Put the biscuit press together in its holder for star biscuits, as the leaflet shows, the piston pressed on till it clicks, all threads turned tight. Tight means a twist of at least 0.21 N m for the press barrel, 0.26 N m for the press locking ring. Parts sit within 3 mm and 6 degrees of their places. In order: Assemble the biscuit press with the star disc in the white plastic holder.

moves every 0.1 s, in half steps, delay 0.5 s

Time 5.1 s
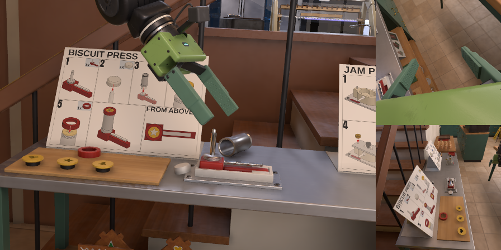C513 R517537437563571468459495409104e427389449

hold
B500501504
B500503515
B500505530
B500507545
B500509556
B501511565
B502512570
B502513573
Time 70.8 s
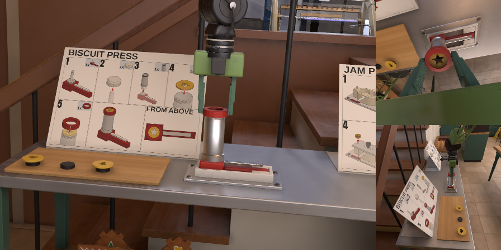C513 R520557528500600500598500478057e440416499

R500500500500522500500
hold
hold
R500500500500496500512
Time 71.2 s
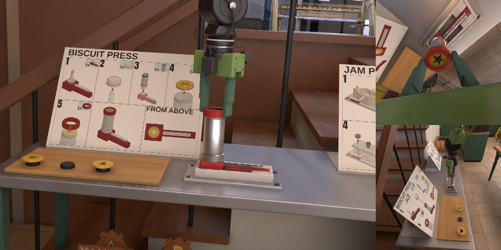C513 R520557528500600500567500426057e440416499

R500500500500488500500
R500500500500462500500
R500500500500436500500
R500500500500422500500
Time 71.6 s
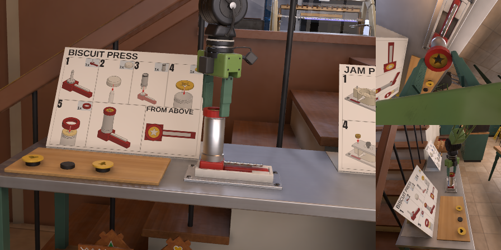C513 R520557528500600500554500416057e440416499

R500500500500418500500
R500500500500418500500
R500500500500418500500
R500500500500420500500
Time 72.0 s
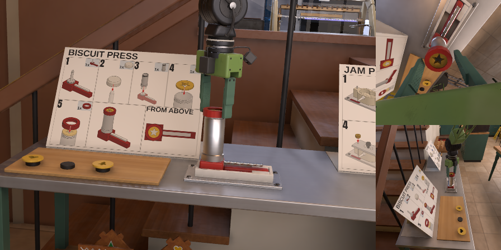C513 R520557528500600500570500428069e440416499

R500500500500420500500
R500500500500418500500
R500500500500418500500
R500500500500420500500
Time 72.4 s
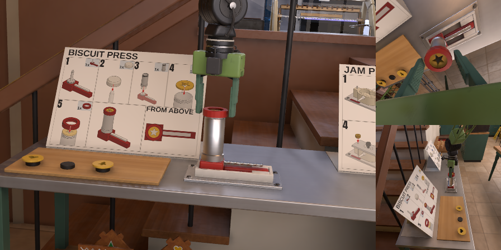C513 R520557528500600500598500481069e440416499

R500500500500420500500
R500500500500418500500
R500500500500418500500
R500500500500420500500
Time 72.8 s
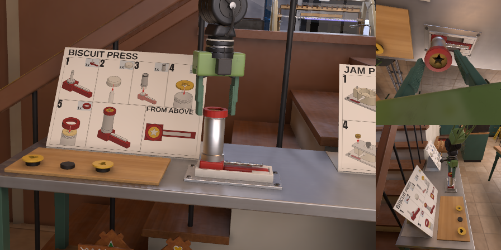C513 R520557528500600500591500541069e440416499

R500500500500420500500
R500500500500418500500
R500500500500418500500
R500500500500420500500
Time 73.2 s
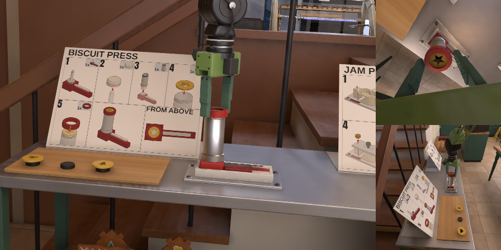C513 R520557528500600500551500586069e440415499

R500500500500420500500
R500500500500418500500
R500500500500418500500
R500500500500420500500
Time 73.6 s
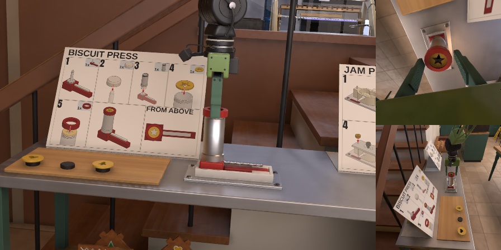C513 R520557528500600500492500600069e440415499

R500500500500420500500
R500500500500418500500
R500500500498418499500
R500500500498418499500
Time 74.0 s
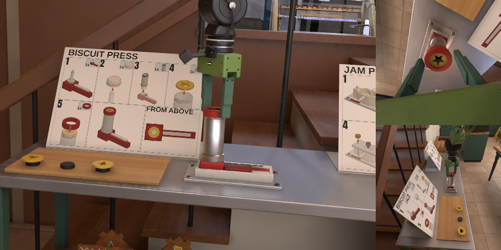C513 R520557528500600500436500577069e440415499

R500500500500420500500
R501502498500420500500
R500502500500418500500
R500500500500418500500
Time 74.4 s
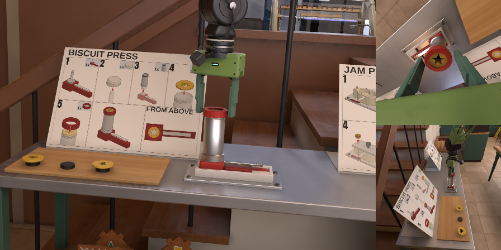C513 R520557528500600500404500526069e440416499

R500498500500420500500
R500500500500420500500
R500500500500418500500
R500500500500418500500
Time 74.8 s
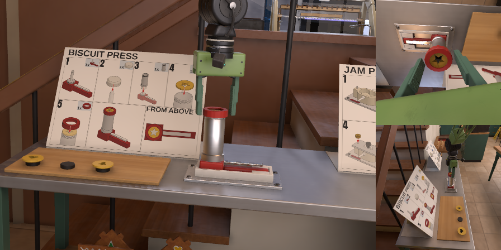C513 R521557528500600500406500466069e440416499

R500500500500420500500
R500500500500420500500
R500500500500428500475
R500500500500456500500
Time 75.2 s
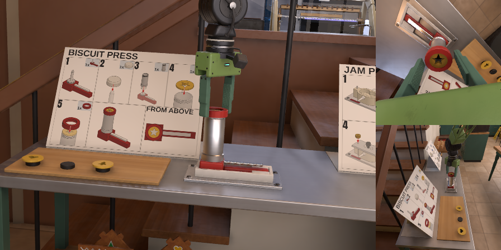C513 R520557528500600500442500418069e440416499

R500500500500494500500
R500500500500538500500
R500500500500570500500
R500500500500582500500
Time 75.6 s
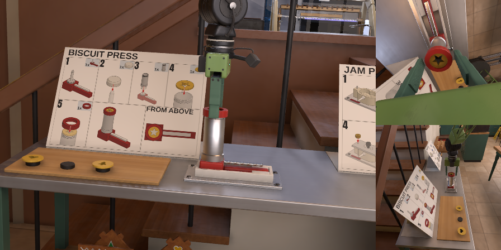C513 R521557528500600500499500400069e440416499

R500500500500582500500
R500500500500582500500
R500500500500582500500
R500500500500582500500
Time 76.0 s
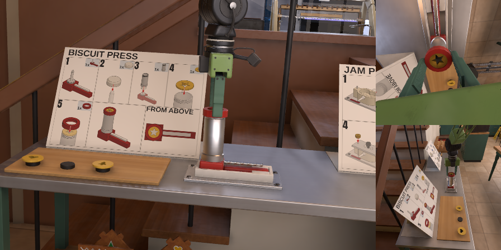C513 R520557528500600500492500400057e440416499

R500500500500582500500
R500500500500582500500
R500500500500582500500
R500500500500582500500
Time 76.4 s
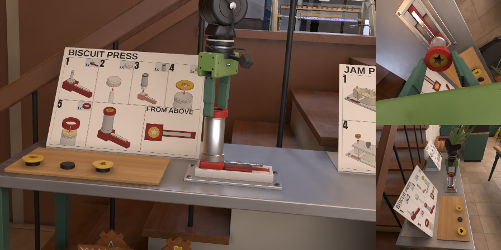C513 R520557528500600500435500424057e440416499

R500500500500582500500
R500500500500582500500
R500500500500582500500
R500500500500582500500
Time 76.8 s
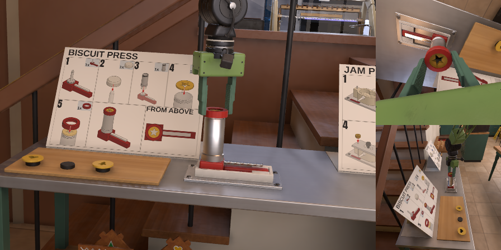C513 R520557528500600500403500475057e440416499

R500500500500582500500
R500500500500582500500
R500500500500582500500
R500500500500582500500
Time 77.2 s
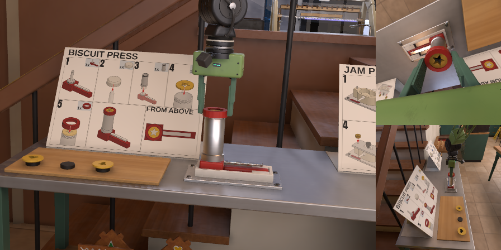C513 R520557528500600500407500536057e440416499

R500500500500582500500
R500500500500582500500
R500500500500582500500
R500500500500582500500
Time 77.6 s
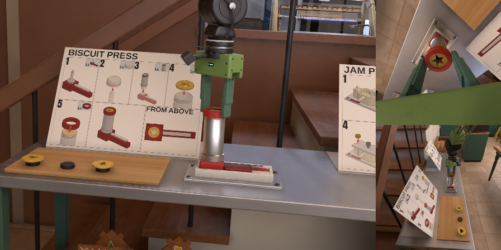C513 R520557528500600500444500583057e440416499

R500500500500582500500
R500500500500582500500
R500500500500582500500
R500500500500582500500
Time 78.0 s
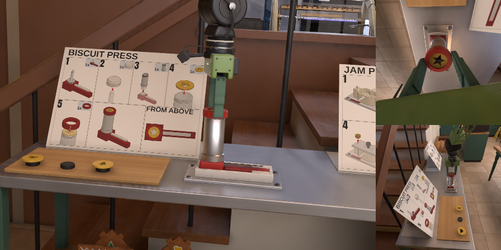C513 R520557528500600500503500600057e440416499

R500500500500582500500
R500500500500582500500
R500500500500582500500
R500500500500582500500
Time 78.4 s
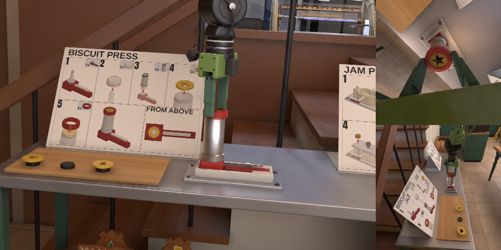C513 R520557528500600500560500580057e440416499

R500500500500582500500
R500500500500582500500
R500500500500582500500
R500500500500582500500
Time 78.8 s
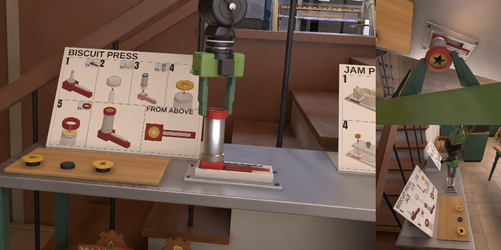C513 R520557528500600500595500530057e440416499

R500500500500582500500
R500500500500582500500
R500500500500566500500
R500500500500534500500
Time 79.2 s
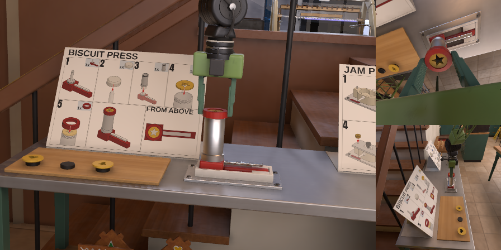C513 R520557528500600500595500470057e440416499

hold
hold
R500500500500496500512
R500500500500488500500
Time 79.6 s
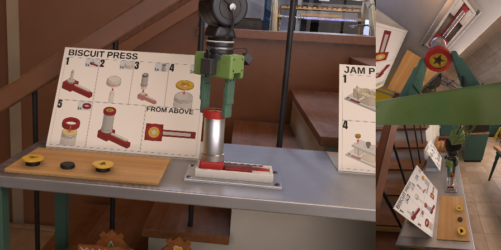C513 R520557528500600500561500421057e440416499

R500500500500462500500
R500500500500434500500
R500500500500420500500
R500500500500418500500
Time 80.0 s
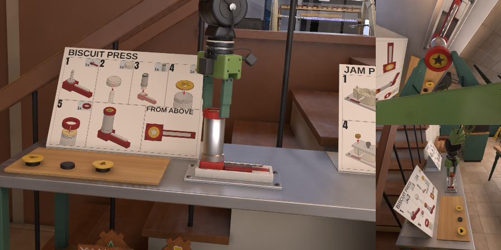C513 R520557528500600500554500416057e440416499

R500500500500418500500
R500500500500418500500
R500500500500420500500
R500500500500420500500
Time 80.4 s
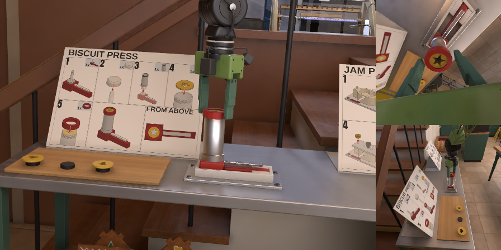C513 R520557528500600500580500440069e440416499

R500500500500418500500
R500500500500418500500
R500500500500418500500
R500500500500418500500
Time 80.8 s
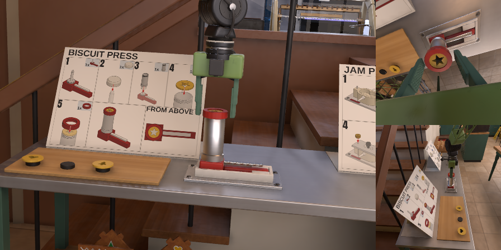C513 R520557528500600500600500497069e440416499

R500500500500420500500
R500500500500420500500
R500500500500418500500
R498500499500418500500
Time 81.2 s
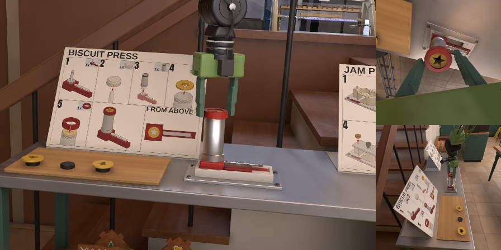C513 R520557528500600500583500555069e440416499

R498500499500418500500
R500500500500420500475
R502500501499444502500
hold
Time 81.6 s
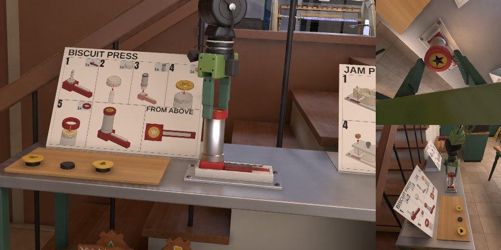C513 R520557528500600500536500593069e440416499

R500500500500522500500
R500502500501558498500
R500502500500576500500
R500500500500580500500
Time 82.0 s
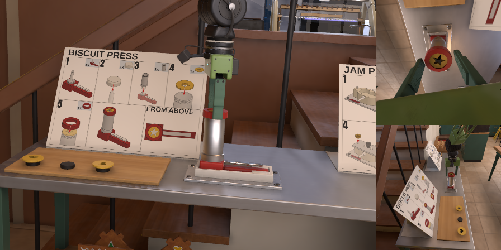C513 R520557528500600500478500598066e440416499

R500500500500582500500
R500500500500582500500
R500500500500580500500
R500500500500580500500
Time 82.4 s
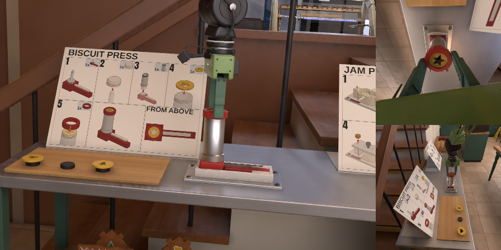C513 R520557528500600500501500600057e440416499

R500500500500580500500
R500500500500580500500
R500500500500580500500
R500500500500582500500
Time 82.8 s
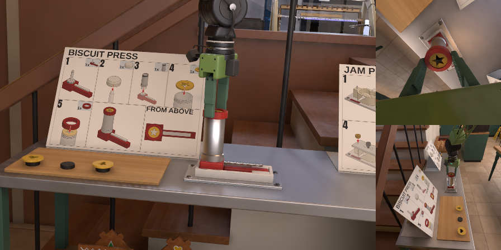C513 R520557528500600500558500581057e440416499

R500500500500582500500
R500500500500580500500
R500500500500580500500
R500500500500580500500
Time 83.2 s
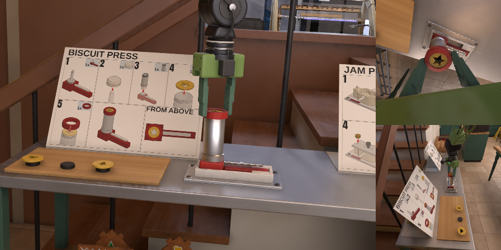C513 R520557528500600500594500534057e440416499

R500500500500576500500
R500502500500552500500
hold
hold
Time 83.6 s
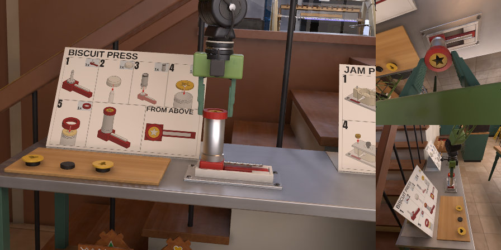C513 R520558528500600500597500474057e440416499

hold
R500502500500506500518
hold
hold
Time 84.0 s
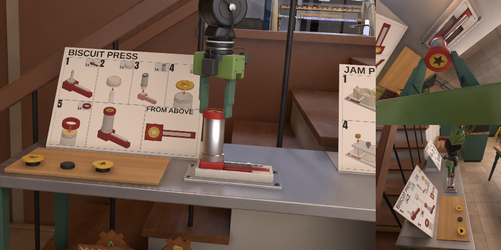C513 R520557528500600500578500437056e440416499

hold
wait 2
R498478499501500498530
R495444497501500496500
R489428495505500486500
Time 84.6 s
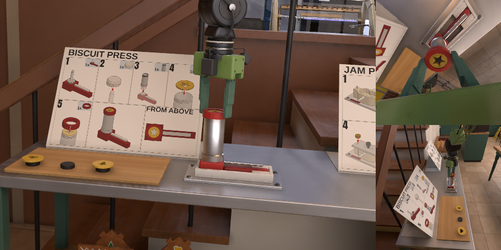C513 R520558528500600500577500436064e440416499

R485442497510498475500
R482458495512498469500
R478462492511498466500
R477460491511498466500
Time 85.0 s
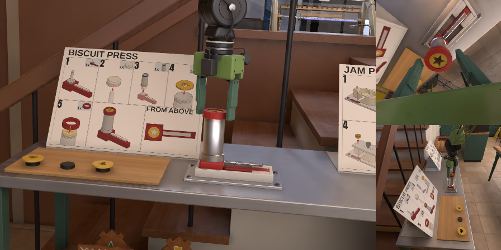C513 R520555528501600501577500436087e438412498

R477460491511500466500
R483468493508500474500
R491484496
hold
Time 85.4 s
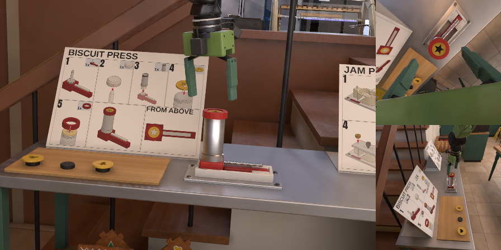C513 R517543527519598507576490436104e427396494

R502502501500500500500
hold
hold
hold
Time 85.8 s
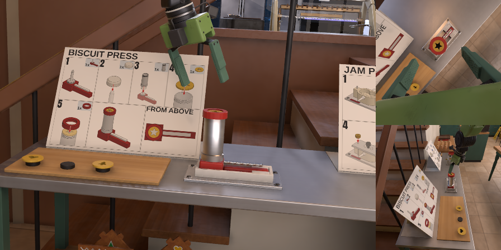C513 R512535525540591514573478435104e420387492

hold
hold
hold
hold
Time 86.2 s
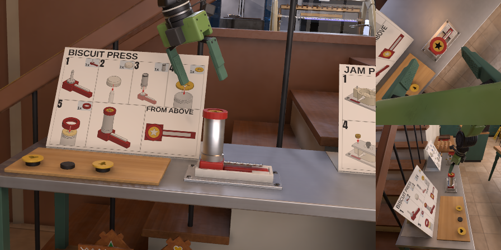C513 R512535525540591514573478435104e420387492

hold
hold
hold
hold
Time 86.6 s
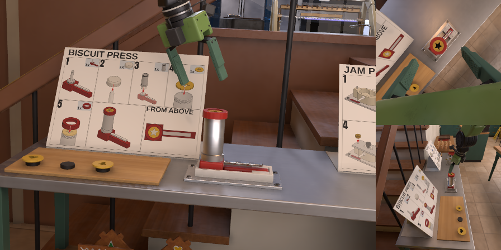C513 R513536525540591514573478435104e420387492

hold
hold
hold
hold
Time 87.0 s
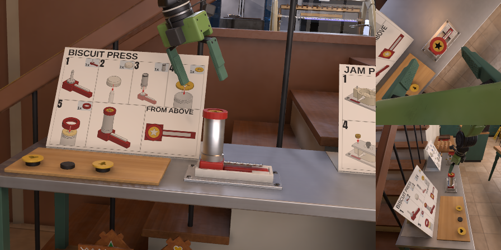C513 R513536525540591514573478435104e420387492

done
